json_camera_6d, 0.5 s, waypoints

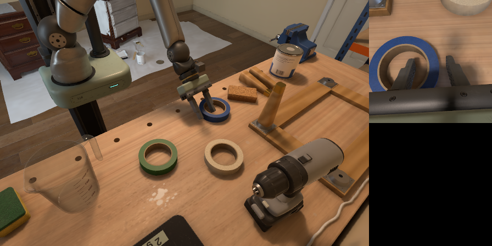R 77 -38 736, 44 89 13, -77 45 -46, 50. Camera 519, 3 -70 -71
{"arm": {"position": [0.077, -0.038, 0.736], "rotation": [0.471, -0.102, -0.876, -0.766, 0.445, -0.464], "gripper": 0.050}}

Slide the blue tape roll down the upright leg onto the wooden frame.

{"arm": {"position": [0.077, -0.043, 0.732], "rotation": [0.472, -0.102, -0.876, -0.766, 0.445, -0.464], "gripper": 0.000}}
